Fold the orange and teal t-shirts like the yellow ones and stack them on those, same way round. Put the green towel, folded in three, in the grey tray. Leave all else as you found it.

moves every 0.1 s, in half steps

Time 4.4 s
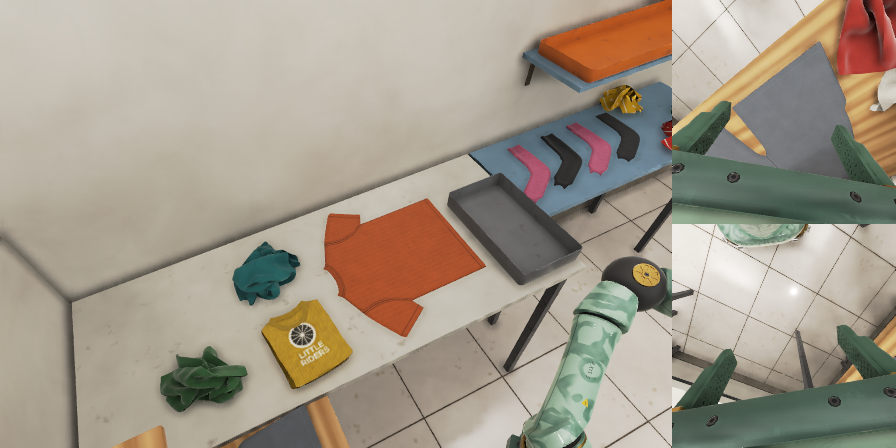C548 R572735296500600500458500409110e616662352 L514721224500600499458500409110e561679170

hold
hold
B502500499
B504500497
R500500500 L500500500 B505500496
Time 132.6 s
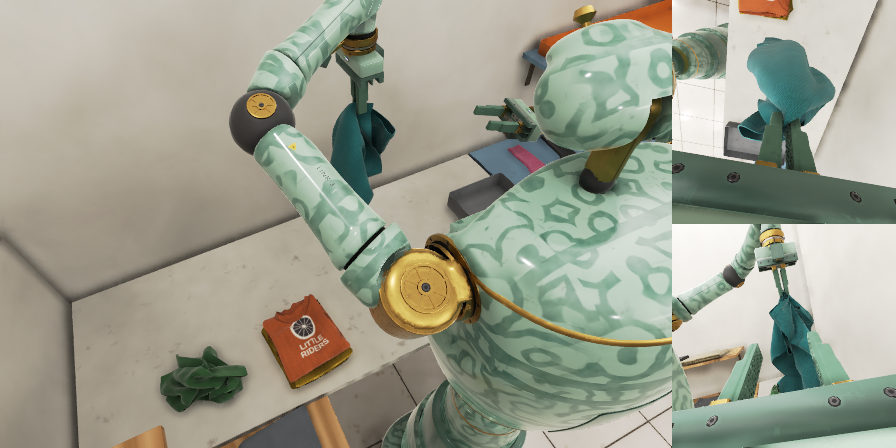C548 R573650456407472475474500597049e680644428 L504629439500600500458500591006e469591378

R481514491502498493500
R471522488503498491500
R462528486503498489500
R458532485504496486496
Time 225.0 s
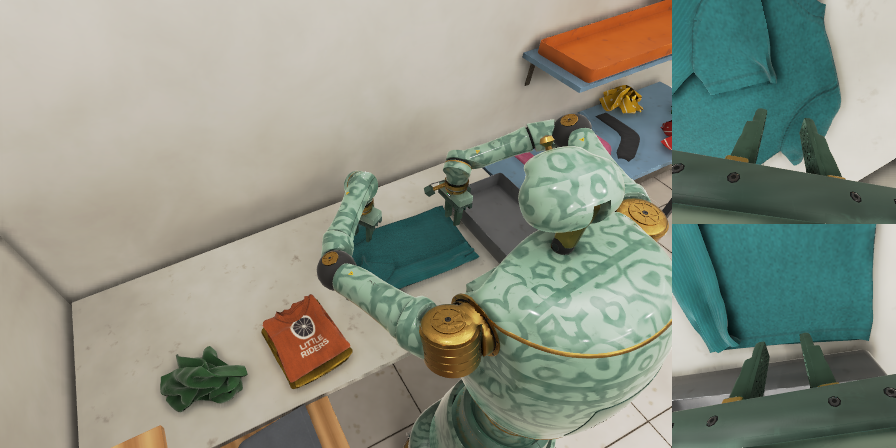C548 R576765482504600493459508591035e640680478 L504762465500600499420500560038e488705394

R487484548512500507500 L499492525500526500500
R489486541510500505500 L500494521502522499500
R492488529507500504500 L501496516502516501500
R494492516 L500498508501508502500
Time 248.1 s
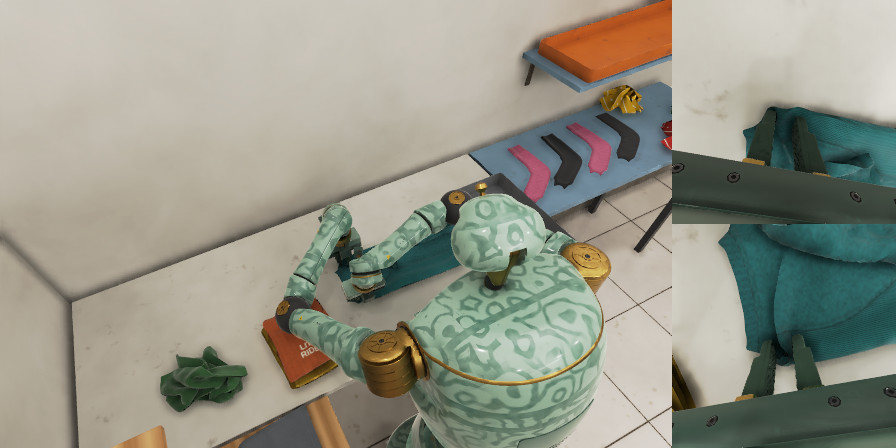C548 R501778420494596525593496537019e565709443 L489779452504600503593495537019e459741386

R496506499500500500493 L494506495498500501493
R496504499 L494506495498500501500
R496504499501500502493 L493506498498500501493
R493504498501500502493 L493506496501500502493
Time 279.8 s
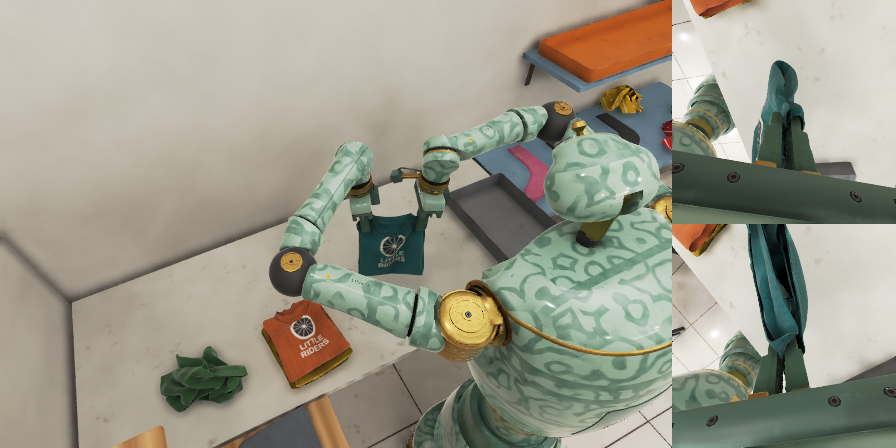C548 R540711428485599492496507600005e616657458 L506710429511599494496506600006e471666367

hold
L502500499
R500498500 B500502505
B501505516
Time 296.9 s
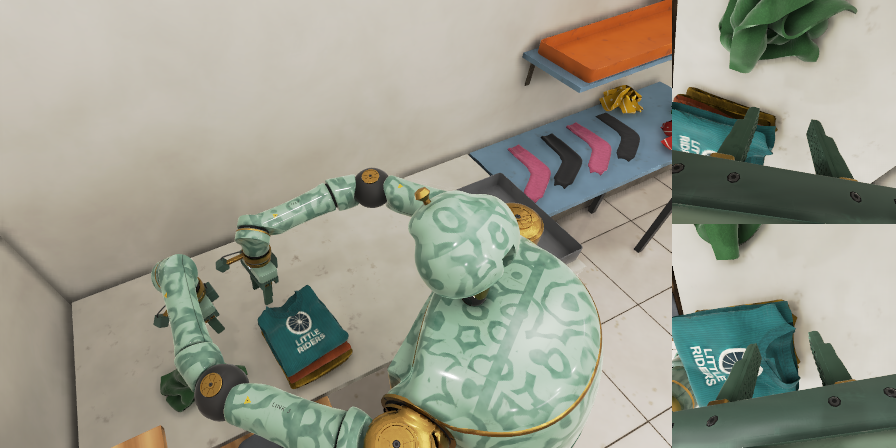C548 R438740401492599485440507580053e511675430 L410740382512599502439505579053e441685319

hold
L500500500
hold
hold
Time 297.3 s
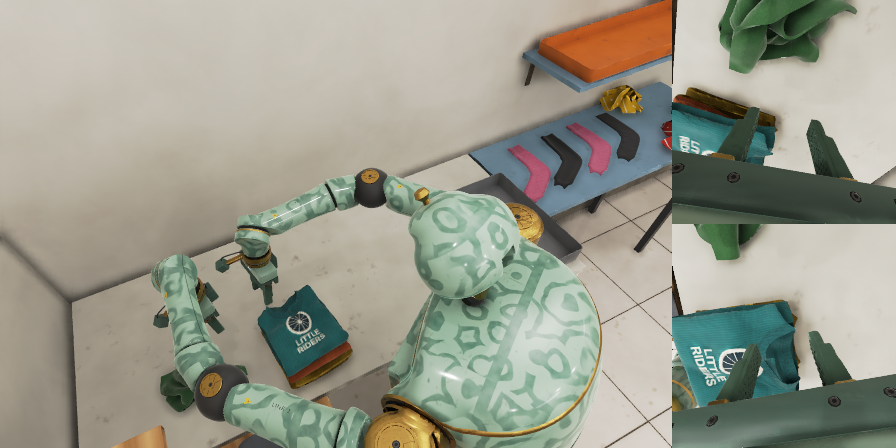C548 R438741400493599485440508579053e511675430 L410740382512599502439505579053e441685319

hold
R500498494501502502500 L493498496499502502500
R498498486501504502500 L485498492498504507497
R495496475501506504500 L470500484494506514500
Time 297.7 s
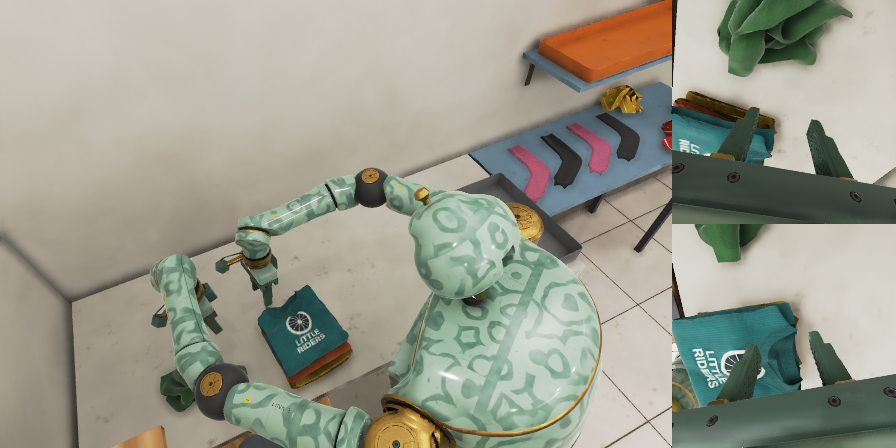C548 R437740399492599485441507580053e510675430 L408740381510599501440505580050e441684319

R491496463502508508503 L453500476492508521500
R491494455501510510500 L442502473490510524500
R490494451501512510500 L437502471491512526496
R489496449501512510500 L435504469490512528500
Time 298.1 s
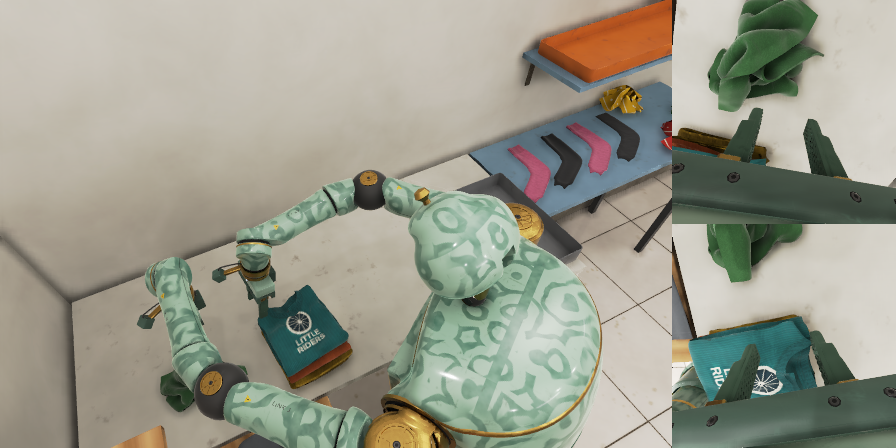C548 R435740390484598487447502585056e509675428 L397741376493600495446501584046e441684319

R488498447500512508500 L430504467490512528497
R487500450498512509500 L430508467488512524500
R490500451498510507500 L427512465490510522500
R491498455498508507500 L432518466491510517500
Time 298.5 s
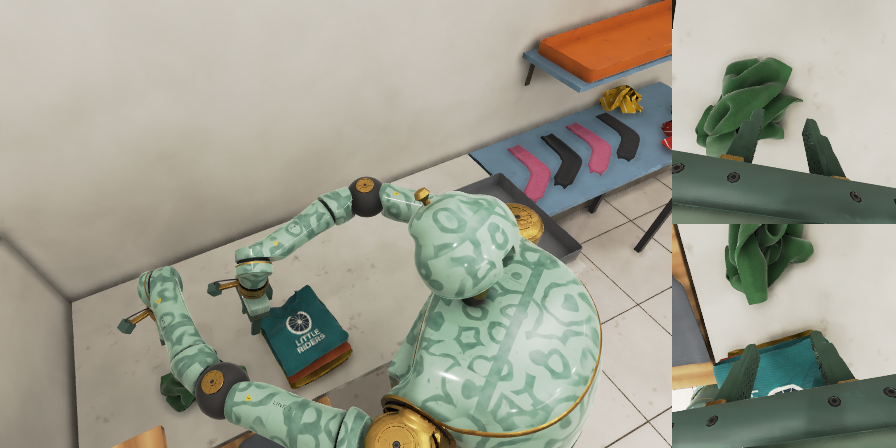C548 R433740379478597488454500589056e507676423 L381743369476596488453499588043e441685320

R490498459498508507500 L436522469491510513497
R493498469497506505500 L453520476495506510500
R497498482 L473512485496504507500
R500498492499502502500 L487504491
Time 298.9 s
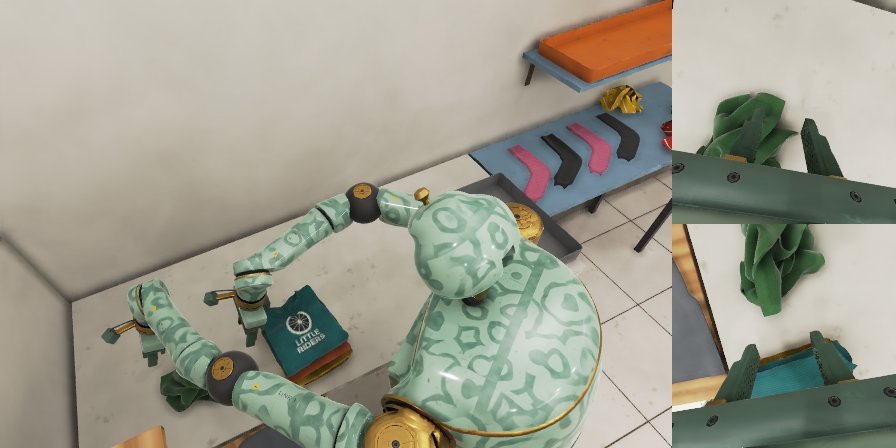C548 R431739373474596488458500591056e505676419 L371747363468594485458500591040e444686326

hold
R502500499500500500500
hold
R500500500 L500500500
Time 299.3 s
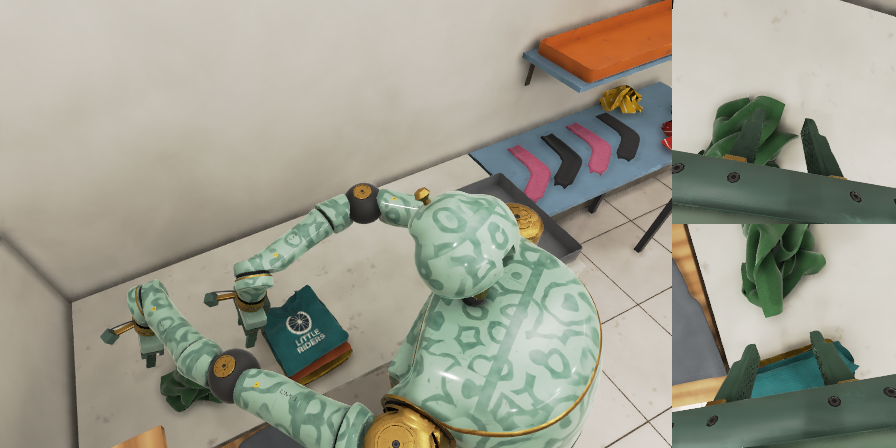C548 R431740372473596488458500591056e505677419 L371747363468593485458500591040e444686326

R500510500e498508501 L500512500e494518495
R500528500e493522506 L500530500e487548483
R500546500e490534509 L500548500e483572478
R498550501e490538509 L498552501e487576483
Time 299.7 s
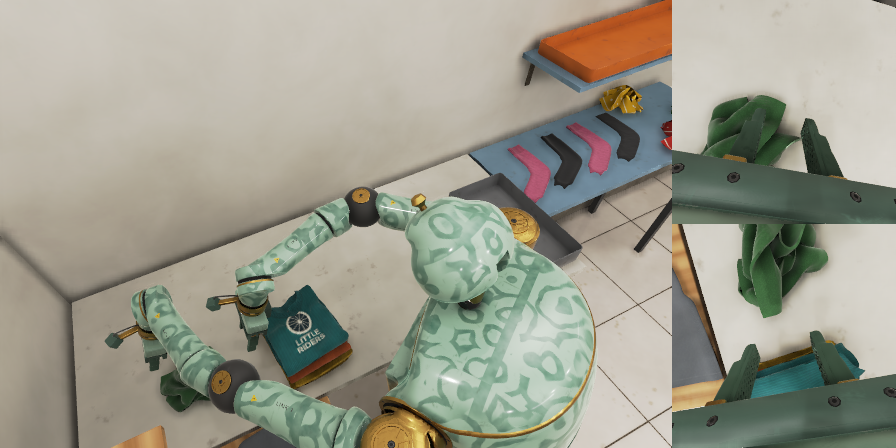C548 R431746372474596488458500591056e504681420 L371753363468593485458500591040e442695324

R502544499e490534509 L500544500e488570487
R504538499e491532511 L502538499e488570487
R502526499e491526513 L501526498e487568485
Re493514511 Le490556488
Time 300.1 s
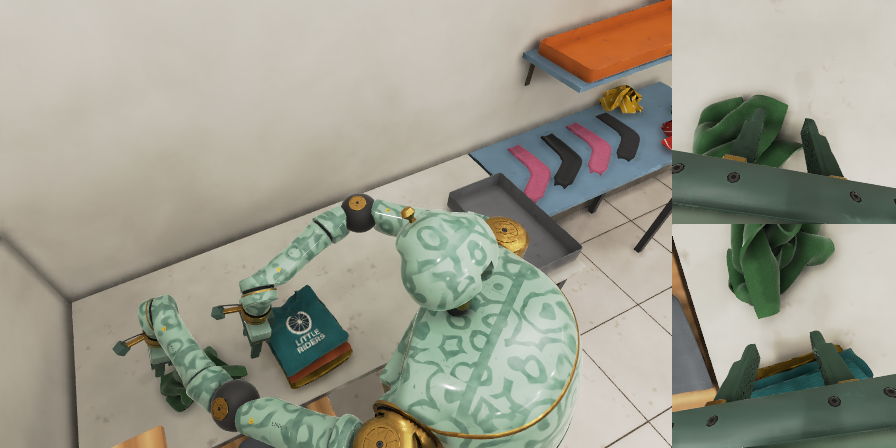C548 R431754372474596488458500591056e502688422 L371762363468593485458500591040e440710321

L500498500
hold
hold
hold
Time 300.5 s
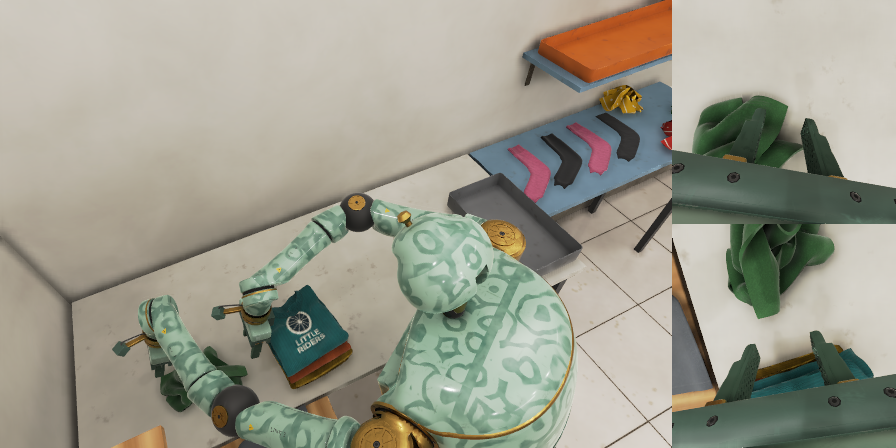C548 R431754372473596488458500591056e502688423 L370762363467593485458500591040e439713320

hold
R500510500e498506501 L502512499e503522503
R500526500e493520504 L502528499e502550506
R500542500e490536509 L500544500e499570504
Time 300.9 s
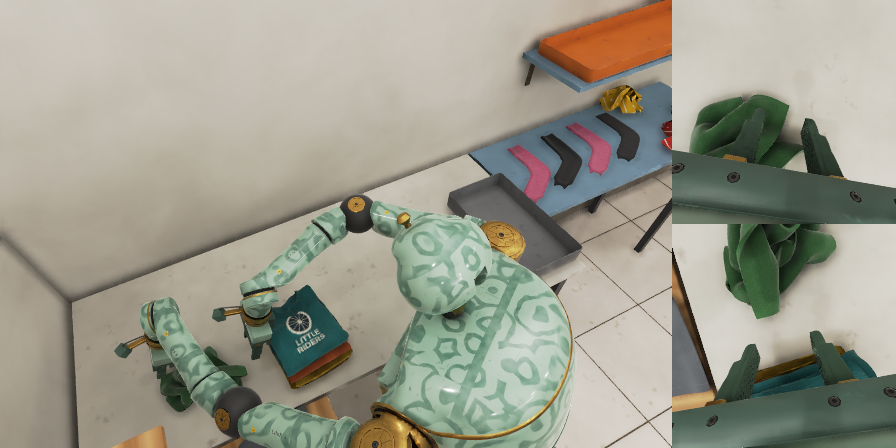C548 R431757372474596488458500591056e501690423 L371765363468593485459500591040e440718321

R498544501e489538512 L498544501e497574503
R500534500e489532512 L500534500e497570503
R504516499e494516508 L501514498e501548504
R504500499 Le503520503
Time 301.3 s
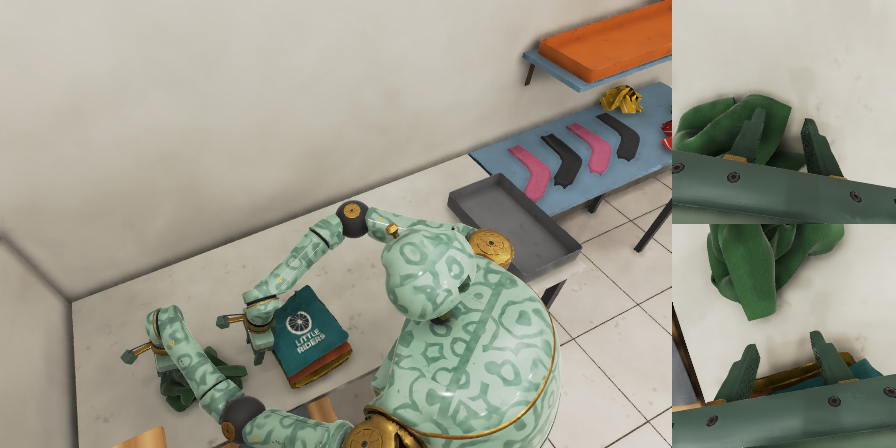C548 R431765372474596488458500591056e499697426 L370773363468593485458500591040e439732321

L504494499
L504498499
hold
hold
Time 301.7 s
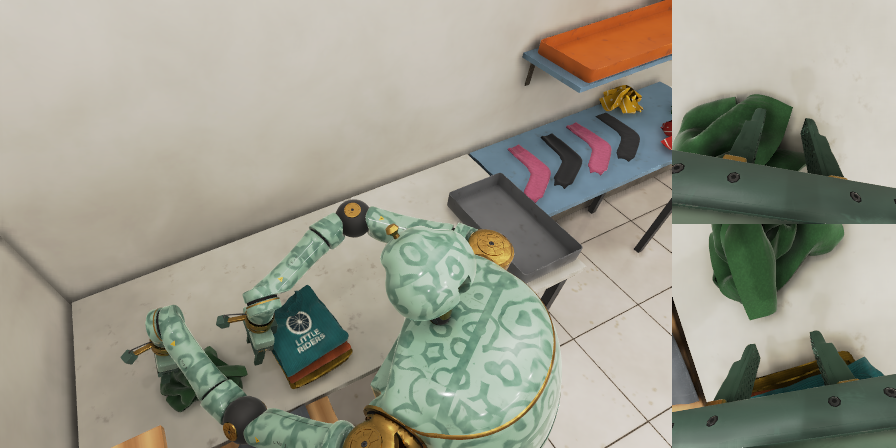C548 R431764372474596488458500591056e499696426 L371772363468593485458500591040e440732322

R498502494499500502500 L500498500501500498500
R496506487497500505500 L498498499501500496500
R492510479497500509500 L496500499500500494500
R486512475495500512497 L498502499501500489500
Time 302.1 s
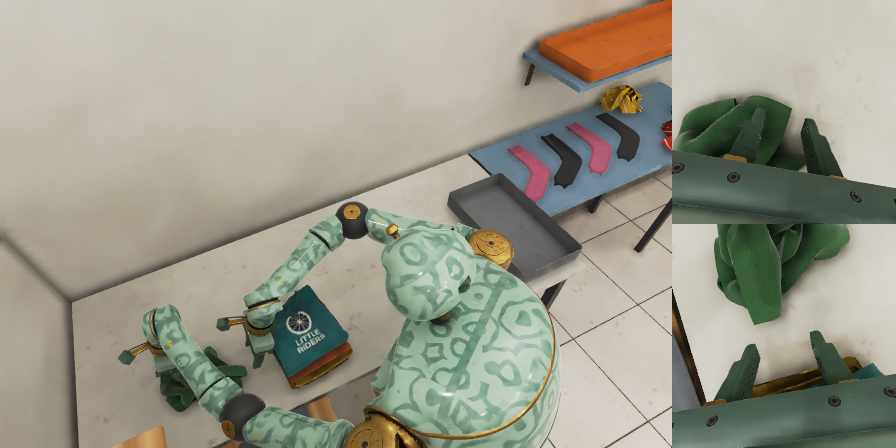C548 R430766370470594486458500591056e499698425 L370772363470594485458501591040e439730323

R479514477495500512500 L498502499500498487500
R473514481495500510500 L497502497500498487500
R468512484496500507500 L498506499501500489500
R466510483497500505500 L500508500502500491500
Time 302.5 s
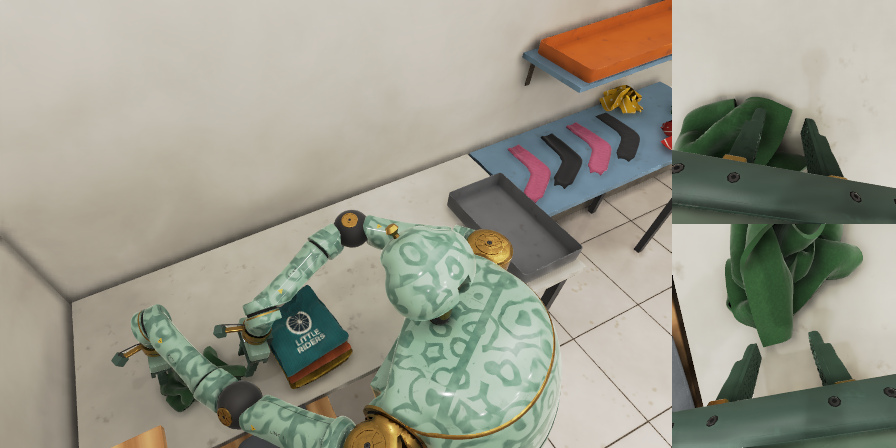C548 R424769366464592483458500591053e498702422 L369773363480597485458505591040e438723327

R473508487499500504500 L500510500
R483504491 L500512500499500498500
R492502494 L502508499
L502502499
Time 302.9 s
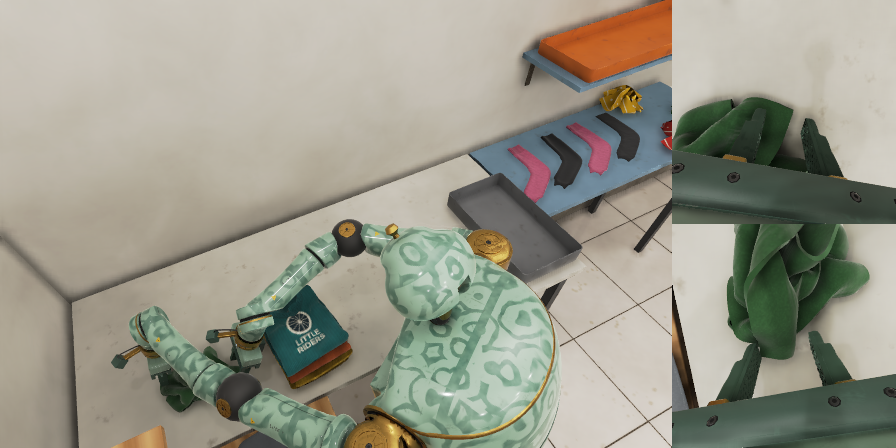C548 R420770363462591482458500591053e496705417 L369775363482597485458506591040e438720329

R500498500
hold
hold
hold
R503498495
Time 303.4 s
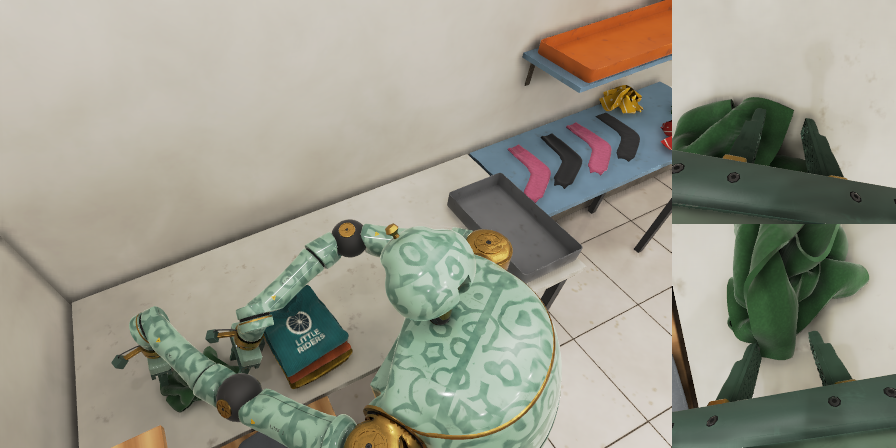C548 R419770363462591482458500591053e496705417 L369776362482597485458506591040e438720329

R503500491
R503500489
R500502492
R494502495
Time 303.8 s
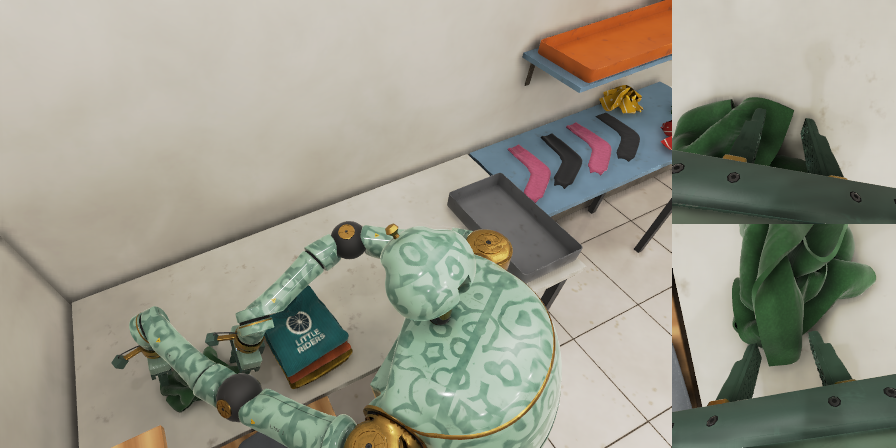C548 R419771362462591483458500591053e496705416 L369776362482597485458506591040e438720329

R491502497500500500489
R493502498
R496500499500500500479
hold
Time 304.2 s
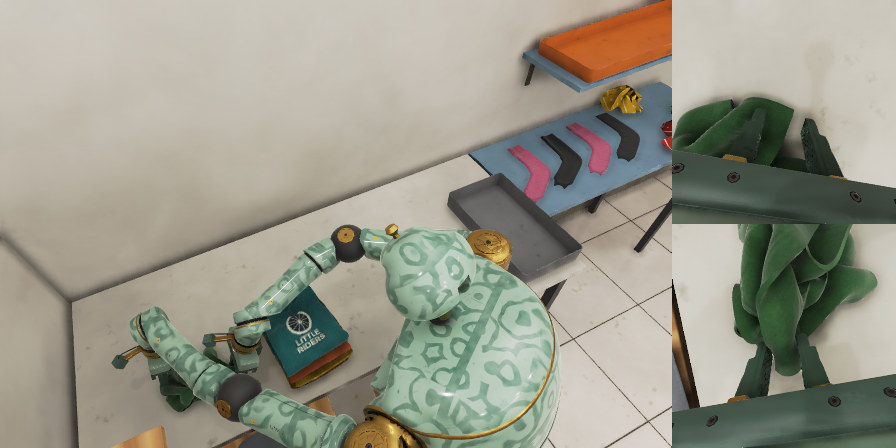C548 R418771361462591482458500591028e496706414 L369776362482597485458506591040e438720329

R501498502501500502490
R501500502501500502490
R501500502500500500495
hold
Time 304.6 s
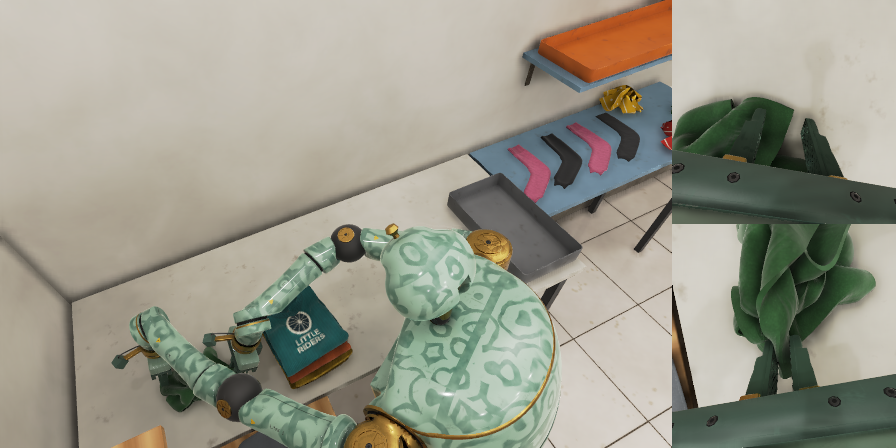C548 R418771362462591483458500591014e496706414 L369776362482597485458506591040e438720329

R500498500
R500498500500500500493
R502498499500500500493
hold
hold
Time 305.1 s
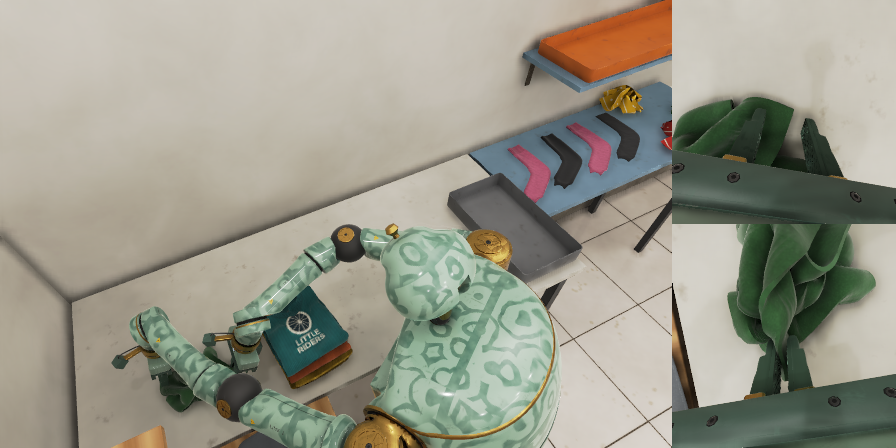C548 R418771362462591483458500591009e496706414 L369776362482597485458506591040e438720329

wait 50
L502504499
L500514500
L499518498
L499512498
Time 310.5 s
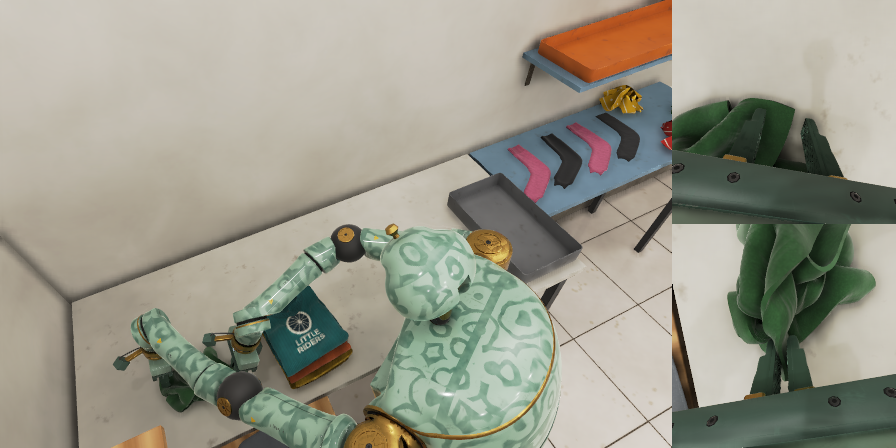C548 R418771362462591483458500591009e496706414 L369778362482597485458506591040e439720330

L499508498
L499504498
R500500500 L499506498
hold
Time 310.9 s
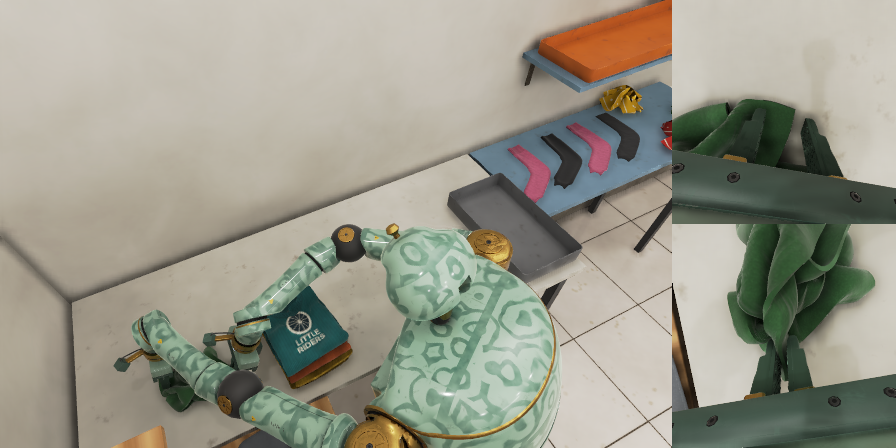C548 R418771362462591483458500591009e496706414 L369779362482597485458506591040e439719330

hold
hold
L499506498500500500495
L501506498
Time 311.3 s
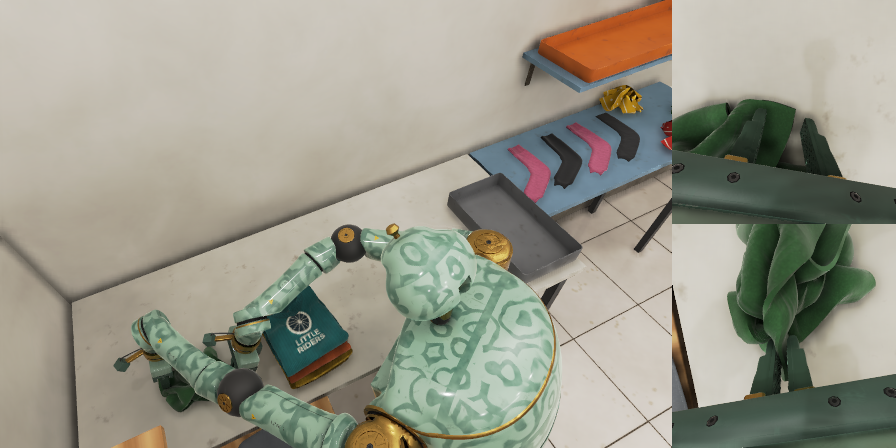C548 R418771362462591482458500591009e496706414 L369779362482597485458506590035e439718331

L501504498500500500496
L501506498
L501506498502500501496
hold
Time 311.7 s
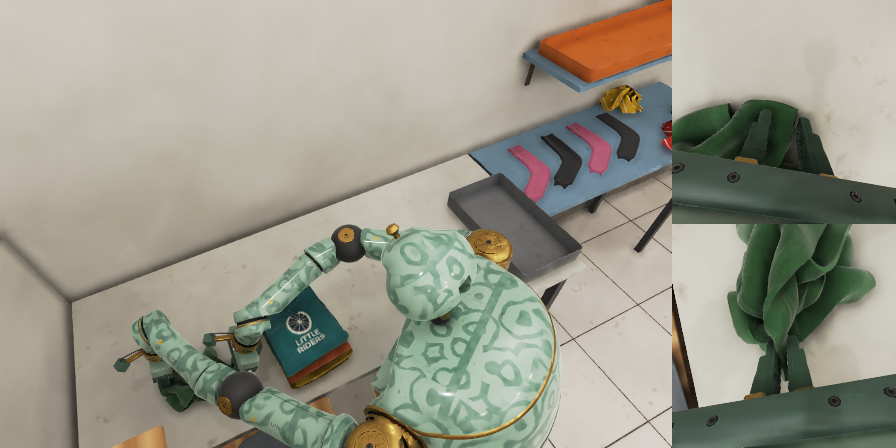C548 R418771362462591482458500591009e496706414 L369779362482597485458506590027e439721329

L501506496502500499496
L503506495
L503506495500500500497
hold
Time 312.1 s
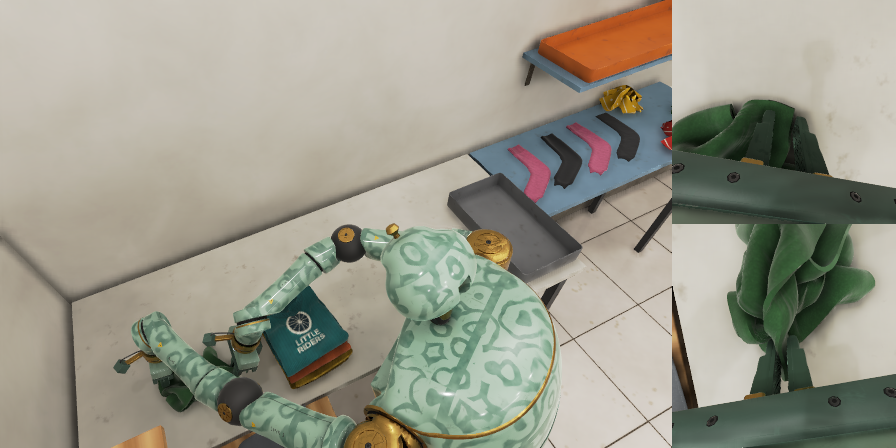C548 R418771362462591482458500591009e496706414 L369779361482597486458506591021e438723327

L503506495500500500495
hold
L501508496500500500497
L503506495
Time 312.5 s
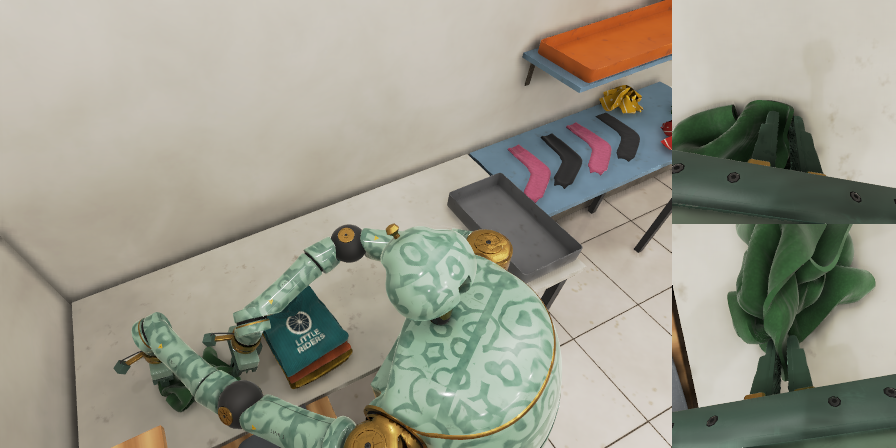C548 R418771362462591483458500591009e496706414 L369779361482597485458506591013e438724327

L503506495500500500493
L503506491500500500493
L505508490
hold
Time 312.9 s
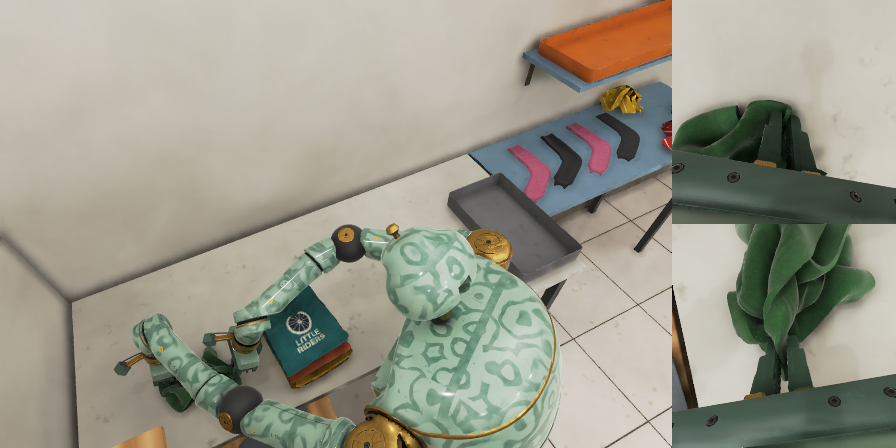C548 R418771362462591482458500591009e496706414 L370779360481597486458505591007e438726325

hold
hold
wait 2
R502492501 L502500499500498500500
R504482505501500502500 L503490503501498502500
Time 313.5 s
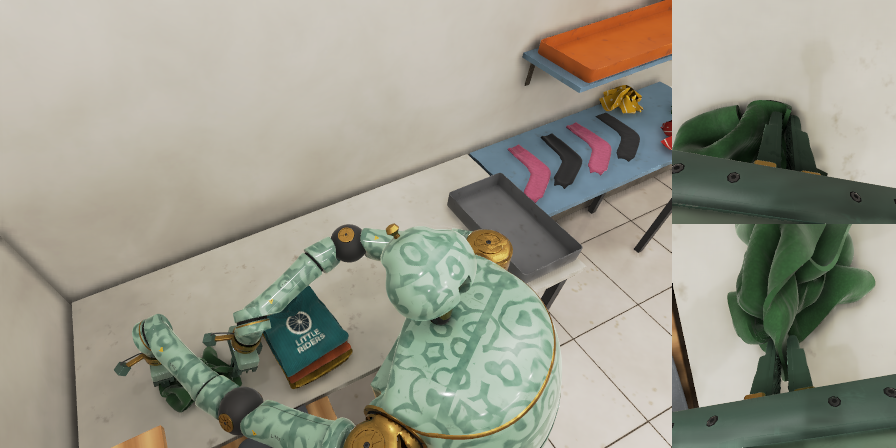C548 R418771362462591483458500591009e496705414 L370779360481597486458505591006e438727324

R506466513503500503500 L505474509504498507500
R510454520506500505500 L505458515505498511500
R513442523506498507500 L504444522506498515500
R513436530506498507500 L504436526507498517500
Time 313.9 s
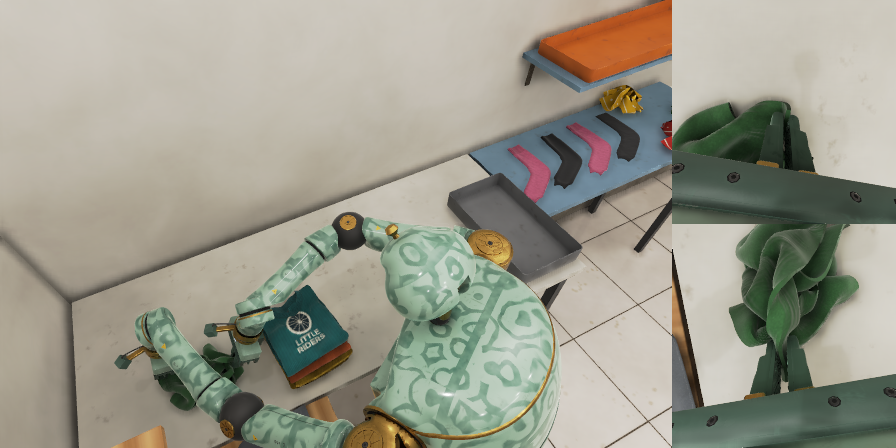C548 R420762366459590485458495591009e497698420 L370771363474596489457499590004e439730323

R512436532508498506500 L504434528509498516500
R512438534510500505500 L504434528508498514500
R511440536512500507500 L502434527510498514500
R509440539513500509500 L502434527510498514500
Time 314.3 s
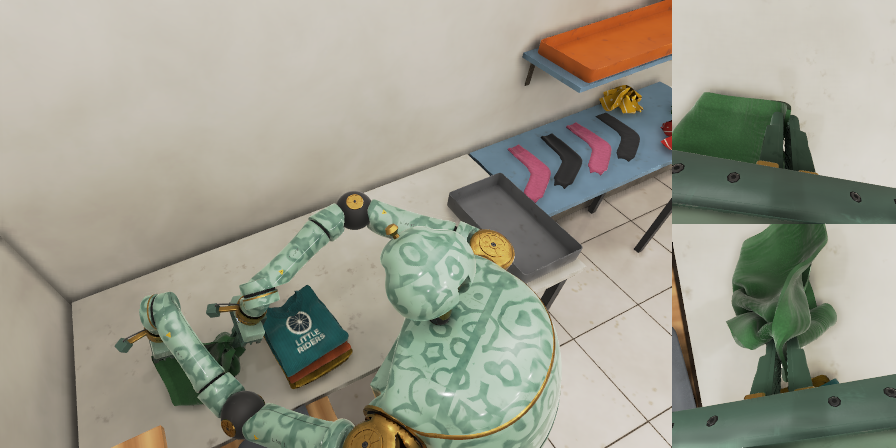C548 R422748373454588492458487590009e500688426 L371756369463593495456488589004e439729323

R508442541515500510500 L502436529510498514500
R507444544515500510500 L502436529510498514500
R507450544515500508500 L501442525510500512500
R505458538512500507500 L500448521509500510500
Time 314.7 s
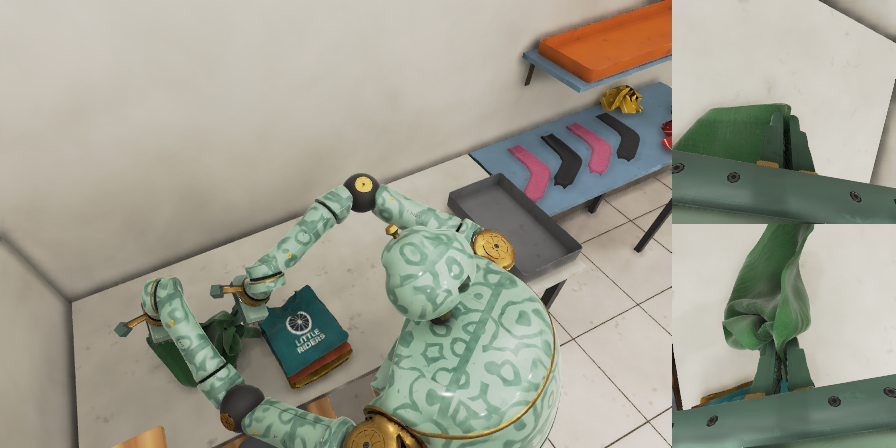C548 R423736383448585501459474588009e505678431 L371743375455589501457477587004e439726326

R504470528510500505500 L501464516507500508500
R503482518 L501478510506500505500
R500490508502500501500 L501490504
L500496500501500502500
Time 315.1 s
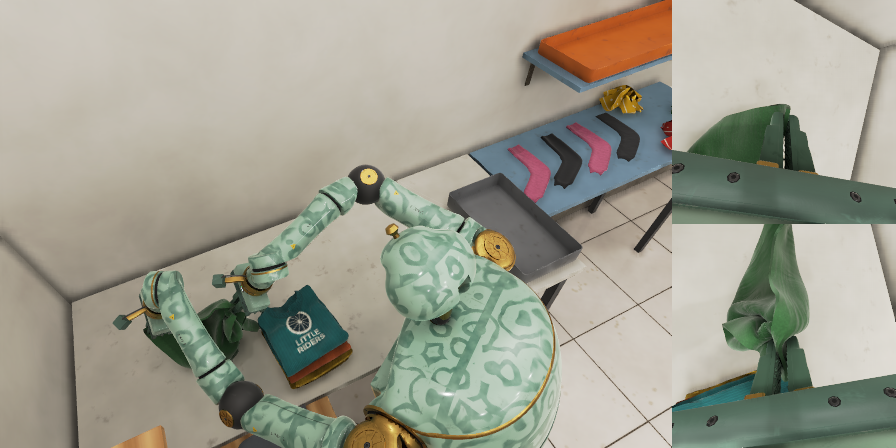C548 R424732387446584505460469586009e507675432 L371738377451587505458472586004e439725327

hold
L502500499
hold
hold
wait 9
